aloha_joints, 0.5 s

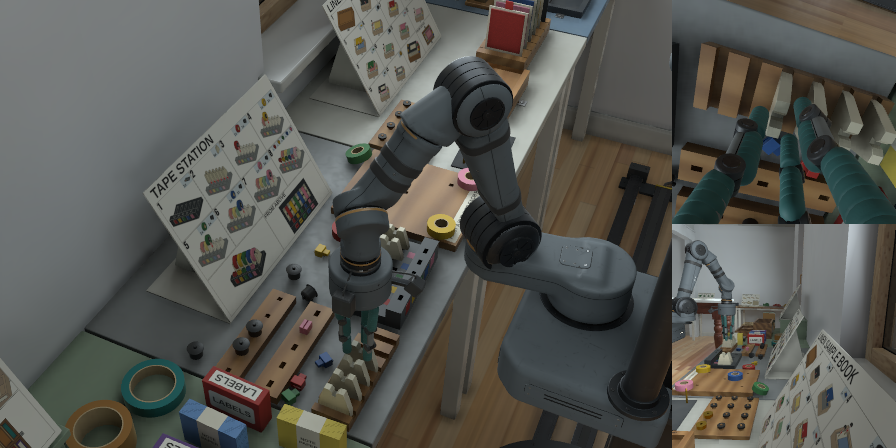R joints -8 -38 9 135 -11 42 -25, 384 197 80, 0 0 -100, -86 51 0, 28. Torso joints 668. Base. Camera -16 1084 1232, 33 -67 -67, -90 -44 -1
[-0.138, -0.667, 0.157, 2.357, -0.187, 0.735, -0.428, 0.22, 0.668, 0.000, 0.000, 0.000]

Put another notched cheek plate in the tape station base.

[-0.132, -0.669, 0.218, 2.393, -0.150, 0.620, -0.403, 0.22, 0.668, 0.000, 0.000, 0.000]
